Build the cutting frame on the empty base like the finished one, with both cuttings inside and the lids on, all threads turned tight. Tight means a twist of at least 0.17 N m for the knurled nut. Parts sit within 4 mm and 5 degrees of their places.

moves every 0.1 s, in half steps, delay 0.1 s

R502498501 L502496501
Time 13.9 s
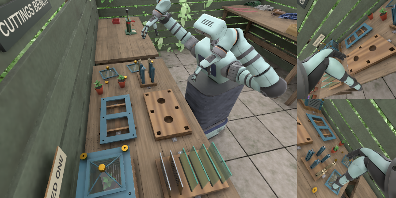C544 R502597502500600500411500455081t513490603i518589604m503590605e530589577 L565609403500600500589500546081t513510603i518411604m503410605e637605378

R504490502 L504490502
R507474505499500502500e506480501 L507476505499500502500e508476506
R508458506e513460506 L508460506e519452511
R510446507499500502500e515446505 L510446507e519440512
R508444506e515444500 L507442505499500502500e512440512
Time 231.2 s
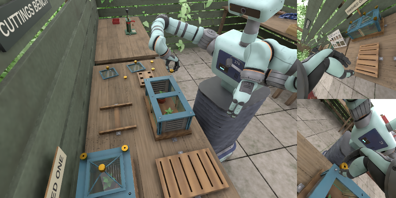C544 R533624438500600500598500521017t512525604i520553605m505555605e521576502 L572599337500600500547500588017t513476605i520446605m505446605e645560315

Rt500508498i500496499m500495498
hold
hold
R502498501t500509498
hold
R503500503
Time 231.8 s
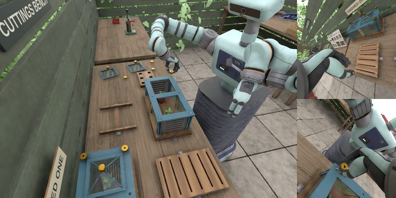C544 R533624438500600500598500521018t512524604i520553605m505555605e521577502 L572599337500600500547500588017t513476605i520446605m505446605e645560315

hold
R501498503
hold
hold
R503506503502500501500
R502514505
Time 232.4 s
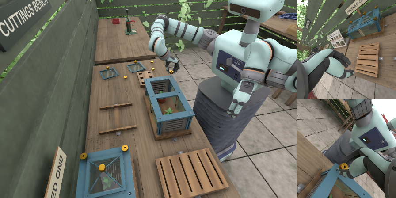C544 R533626439500600500598500521018t512524605i520553605m505555605e520577502 L572599337500600500547500588017t513476605i520446605m505446605e645560315

R501516503501500503500t502509498m500496499
R501514503
R501512503
R502510501
hold
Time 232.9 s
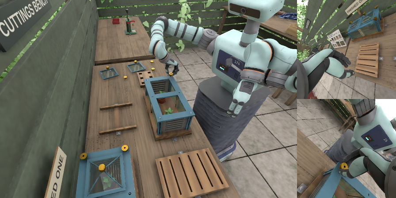C544 R532630439499600501598501521017t513524605i520553605m506555605e520579502 L572599337500600500547500588017t513476605i520446605m505446605e645560315

R502502501t501511497m500495498
Rt501512496i499495498
Rt501514496i499494498m499494498
hold
R502488501t500513496
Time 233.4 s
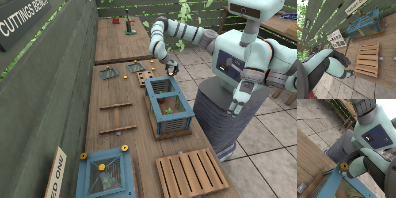C544 R532630439499600501598501521017t513525604i520553605m505555605e520579502 L572599337500600500547500588017t513476605i520446605m505446605e645560315

R502478501m500494498
R504482502t500511497i499495499m500495498
Rt501508498i499496499
hold
hold
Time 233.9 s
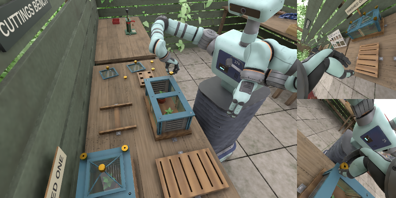C544 R533627439499600501598501521017t512525604i520554605m505555605e520578502 L572599337500600500547500588017t513476605i520446605m505446605e645560315

R500498500506500502500
R500498500511500505500
R503498499512500507500
R503502499510500507500
R502506501
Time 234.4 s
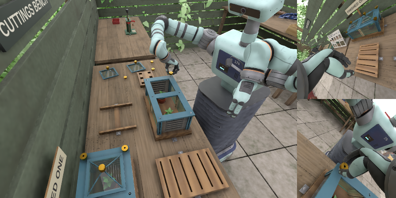C544 R532628439495600508598503521017t513524604i520554605m505555605e520577499 L572599337500600500547500588017t513476605i520446605m505446605e645560315

R502508501502500501500
R502510501
R502510501
hold
Rt500511497m500496499
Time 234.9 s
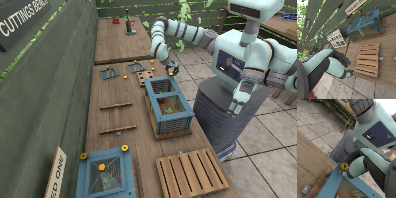C544 R532630439494599510598503521017t513524604i520553605m505554604e519578498 L572599337500600500547500588017t513476605i520446605m505446605e645560315

R501502503t500512497i499496499
Rt500514496i499495499m500495499
R501500503
R502490501
R502482501m500494498
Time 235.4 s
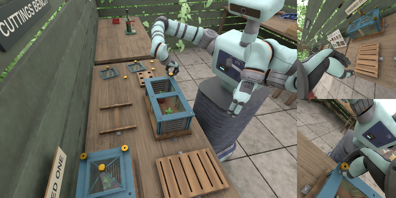C544 R532629439494599510598503521017t512525604i520553605m505555605e520578498 L572599337500600500547500588017t513476605i520446605m505446605e645560315

R502484501
hold
hold
hold
R503498503
R505502504497500501500
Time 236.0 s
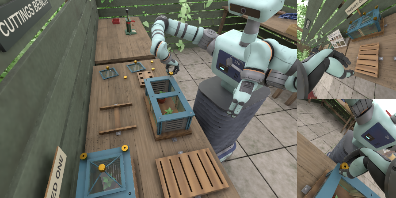C544 R532628439494599510598504521017t512525604i520553605m505555605e520577498 L572599337500600500547500588017t513476605i520446605m505446605e645560315

R503506503
R503508503
R502508501
R502508501
hold
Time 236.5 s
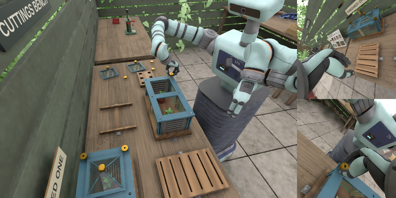C544 R533630439494599509598504521017t512525604i520553605m505555605e520578499 L572599337500600500547500588017t513476605i520446605m505446605e645560315

hold
hold
R499490502
R500480500
R502484501
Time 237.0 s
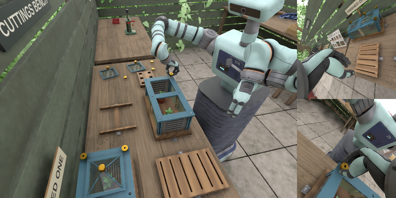C544 R532628439494599509598504521017t512525604i520553605m505555605e520577499 L572599337500600500547500588017t513476605i520446605m505446605e645560315

hold
hold
Rt502512497i499494498
hold
R501498503501500498500
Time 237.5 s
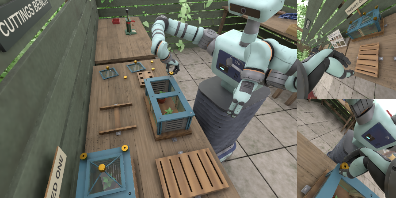C544 R533628439494599509598504521017t512525604i520553605m505555605e520577499 L572599337500600500547500588017t513476605i520446605m505446605e645560315

R499500502502500494500
R499506502t500508498i499496499m500495499
R502510501
R504508502
R504506502
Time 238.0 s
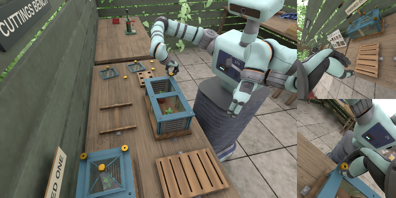C544 R532630440497599510598501521017t512525604i520553605m505555605e519578498 L572599337500600500547500588017t513476605i520446605m505446605e645560315

R502506501
Rt501511497i499495498m500495498
Rt501512496i499494498m500494498
Rt501513496
Rt500510497i500496499m500495498
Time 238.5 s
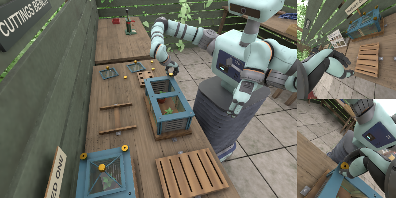C544 R532631439497599510598501521017t513525604i519553605m505555605e519579498 L572599337500600500547500588017t513476605i520446605m505446605e645560315

R501496503t500503500i500498500m500498500
R501494503t500499500i500501500m500501500
R502494501t500498500m500501500
R502488501t500498500i500502500m500502500
R504468502t500498500i500503500m500502500
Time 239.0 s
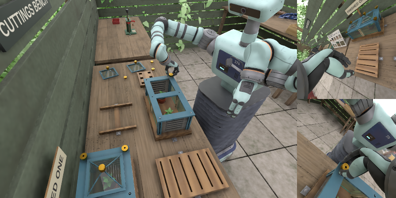C544 R532630439497599510598501521021t512522604i520554605m505557606e520578498 L572599337500600500547500588017t513476605i520446605m505446605e645560315

R502448505
R497438523500508500500t500493500i500507500m500506499
R490442544498518499500
R484476572498524499500i500505500
R478512595498526499500t501498500
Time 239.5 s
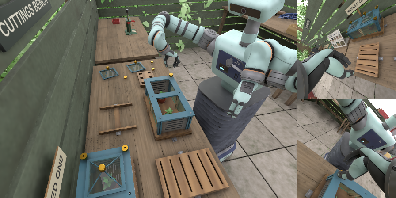C544 R530617449498600509600501509034t512516605i520562605m505563605e524573510 L572599337500600500547500588017t513476605i520446605m505446605e645560315

R475526603498526499500
R475530603498526499500i500501500
R476530601498526499500
R477530599499526502500
R477530599499526502500
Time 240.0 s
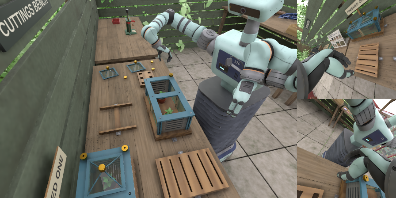C544 R522627479500600506598501481036t513515605i520564605m505564605e538576535 L572599337500600500547500588017t513476605i520446605m505446605e645560315

R476530601500524500500
R476530601500524500500
R476530601497526501500
R476530601499526502500
R477528599499526502500
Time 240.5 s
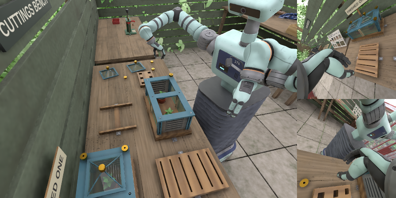C544 R516635505502600504592500460036t513515605i520564605m505564605e552576547 L572599338500600500547500588017t513476605i520446605m505446605e645560315

R475528598499526502500
R475530598499526502500
R476530601499526502500
R477530599498524504500
R479532589498522504500
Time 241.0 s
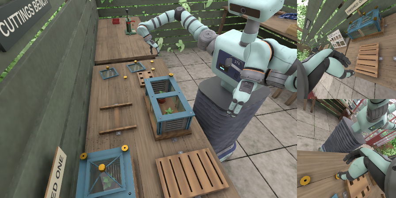C544 R509644532501600501579499438036t513515605i520564605m505564605e556577549 L572599338500600500547500588017t513476605i520446605m505446605e645560315

R480532576501522503500
R487536555501518503500
R493540532501514503500
R496534514502508501500
R500522504500504500500
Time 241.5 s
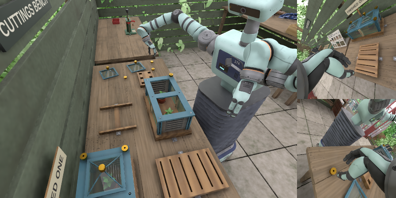C544 R505655546501600500568500427036t513515605i520564605m505564605e551581548 L572599338500600500547500588017t513476605i520446605m505446605e645560315

R503510499
hold
hold
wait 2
R501496498
R502494496
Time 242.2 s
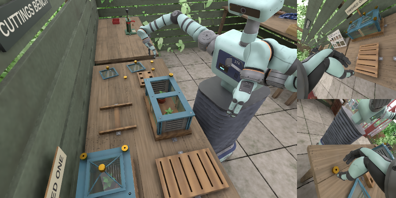C544 R505656546500600500568500426036t513515605i520564605m505564605e551581548 L572599338500600500547500588017t513476605i520446605m505446605e645560315

hold
hold
hold
R503510497
R504524495t500503500i500498500m500498500
R503536497501500503500i500499500m500499500
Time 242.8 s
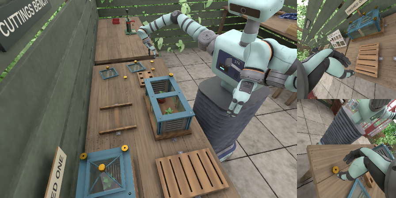C544 R505658545500600500568500426036t513515605i520564605m505564605e550582547 L572599338500600500547500588017t513476605i520446605m505446605e645560315

R503540497t500508499i500497500m500497500
R503536499t500501500i500501500m501500500
R502528501t500505499i500498500m500497500
R503514499t500498500i500499500m500499500
hold
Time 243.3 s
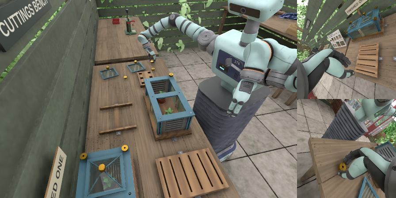C544 R505669545499600500567501426027t513521604i520561605m505560605e547586546 L572599338500600500547500588017t513476605i520446605m505446605e645560315

R503496499500500500500
Rt500501500i500498500m500498500
Rt500504500i500492500m500496500
Ri500496500m500496500
Rt500503500i500496500m500496500
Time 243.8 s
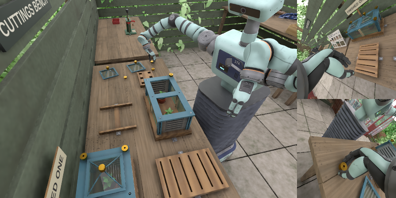C544 R505669545500600500567500426022t513522604i520556605m505557605e547586546 L572599338500600500547500588017t513476605i520446605m505446605e645560315

Rt500501500i500501500m500496500
Rt500498500m500496500
Rt500503500i500498500m500499500
Rt500508498i500496499m500499499
hold
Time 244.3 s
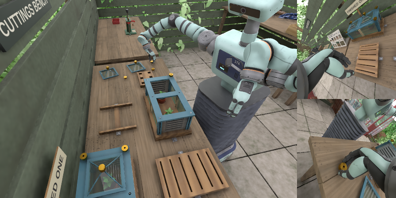C544 R505668545500600500567500426020t513523604i520555605m505555605e547586546 L572599338500600500547500588017t513476605i520446605m505446605e645560315

Rt500509498i499496499m500496499
Rt501508498i499495499m500495498
hold
Rt501508498
R503492499t501509498
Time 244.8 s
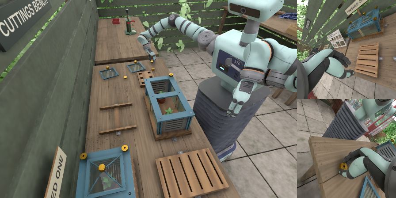C544 R505669545500600500567500426018t513524604i520555605m506554605e547586546 L572599338500600500547500588017t513476605i520446605m505446605e645560315

R502472494500504500500i499495499
R502448486500506500500t501510498
R500438459500510500500
R499442432500514500500m500495498
R496450413500516500500t501512497i499494498
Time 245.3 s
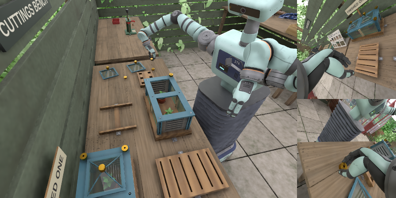C544 R505656534499600501561501420018t513524604i520555605m506554605e552580548 L572599338500600500547500588017t513476605i520446605m505446605e645560315

R495456402498518499500t501512496i499493498m499494498
R493456396497518501500
R493456396497516501500
R494458397498516499500
R494458397498518499500
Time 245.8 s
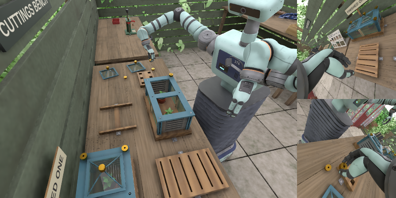C544 R502645506500600501547501412018t513524604i520554605m505554605e554577548 L572599338500600500547500588017t513476605i520446605m505446605e645560315

R495458395498518499500
R495458395497518501500
R493458396497518501500
R493458396498518499500
R494460397498516499500
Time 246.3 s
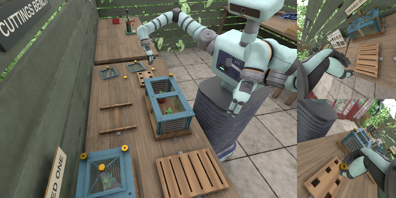C544 R500635481500600501533501406018t513524604i520554605m505554605e547578544 L572599338500600500547500588017t513476605i520446605m505446605e645560315

R494460397497516501500e459500465
R493458396497518501500e456494457
R493456396499518502500
R495458395499518502500
R494460397498516499500
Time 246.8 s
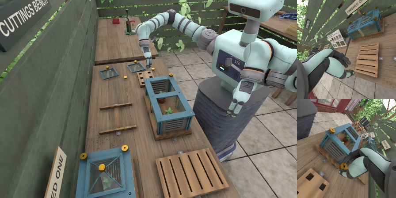C544 R498624452499600501517501402018t513524604i520554605m505554605e535577532 L572599337500600500547500588017t513476605i520446605m505446605e645560315

R494464404498516499500
R494472414497516501500
R496494435497512501500
R498516455499508502500
R501524477499506502500
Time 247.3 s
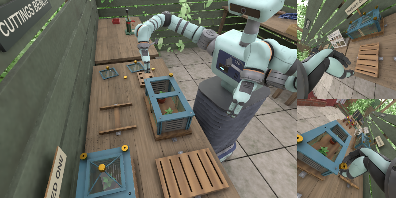C544 R496622431500600501505501400018t513524604i520554605m505554605e527577519 L572599337500600500547500588017t513476605i520446605m505446605e645560315

R501522494
R502510501500502500500
hold
hold
R502498501
Rt500512497
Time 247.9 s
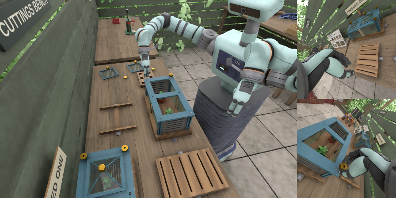C544 R496624431500600501503501400018t513524604i520554605m505554605e526578519 L572599337500600500547500588017t513476605i520446605m505446605e645560315

hold
hold
R501498503
hold
hold
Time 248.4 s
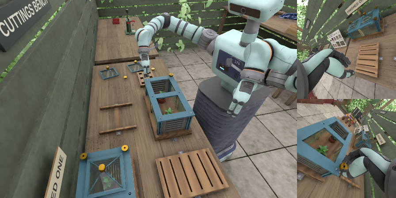C544 R496624431500600501503501400018t512524604i520554605m505554605e526578519 L572599337500600500547500588017t513476605i520446605m505446605e645560315

hold
R504506500
R506514501
R504516502
R502514501
R502512501
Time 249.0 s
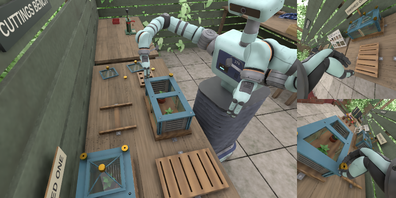C544 R496628431500600500503501400018t512524604i520554605m505554605e526580519 L572599337500600500547500588017t513476605i520446605m505446605e645560315

R504510502
hold
R502498501
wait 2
Rt500506498i500497499m500497499
R502496501t500499500i500499500m500499500
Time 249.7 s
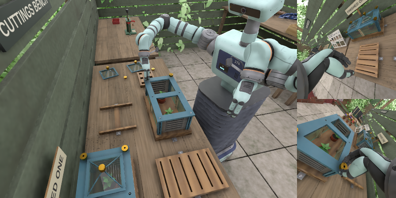C544 R496630431500600501503501400019t512523604i520554605m505555605e526580519 L572599337500600500547500588017t513476605i520446605m505446605e645560315

R502494501i500501500m500501500
R502488501t500499500i500502500m500502500
R502466501t500499500i500503500m500503500
R500446504t500501500i499500500m500500499
R490442518498504499500t500495500i500505500m500505500
R476450535498508499500t500494500i500507500m500506500
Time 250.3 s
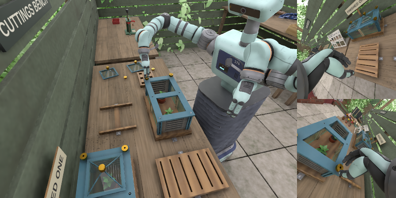C544 R496622432500600500503500400022t512522604i520556605m505557605e527577520 L572599337500600500547500588017t513476605i520446605m505446605e645560315

R460486557500512500500
R449526572500512500500t501496500m501503500
R444544578500512500500
R442546579500512500500e509512519
R442546577502512501500
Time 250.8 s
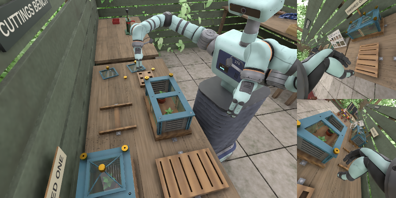C544 R482625449500600499492499400035t513515604i520563605m506563605e531579527 L572599337500600500547500588017t513476605i520446605m505446605e645560315

R445544576502512501500
R445546576502512501500
R445546576501514503500
R445544576499514502500
R446544575500512500500
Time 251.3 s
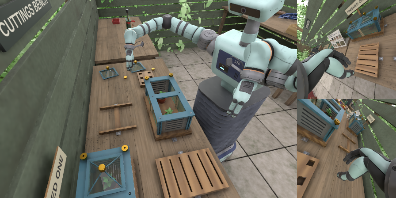C544 R466639471500600499480499402036t513515604i520564605m506563605e531585529 L572599337500600500547500588017t513476605i520446605m505446605e645560315

R449544567502510501500
R458544556501510503500
R472544540501510503500
R483542523502508501500
R493532510
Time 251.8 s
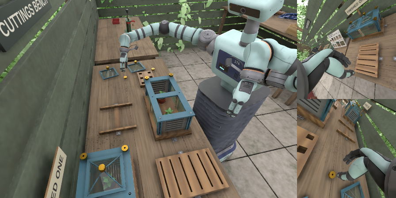C544 R454653487500600499470500404036t513515604i520564605m506563605e527594526 L572599338500600500547500588017t513476605i520446605m505446605e645560315

R501522503
R503510499499502502500
hold
R503496499500500500500
hold
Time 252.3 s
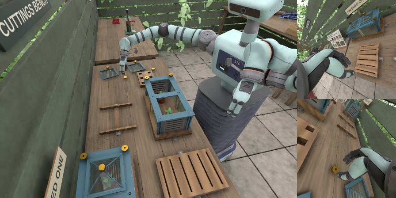C544 R453657488500600499469499405036t513515604i520564605m506563605e527596526 L572599338500600500547500588017t513476605i520446605m505446605e645560315

hold
hold
hold
R505494498
hold
hold
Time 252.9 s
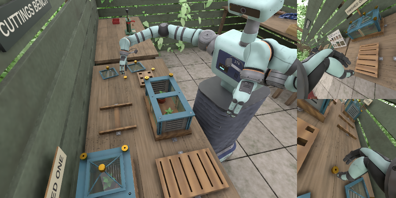C544 R454657487500600499469499405036t513515604i520564605m506563605e527595526 L572599338500600500547500588017t513476605i520446605m505446605e645560315

hold
R503508497
R502524496502500501500t500503500i500497500m500498500
R501534498t500504500i500498500m500499500
R503538499t500502500m500499500
R504536500t500503500i500498500m500498500
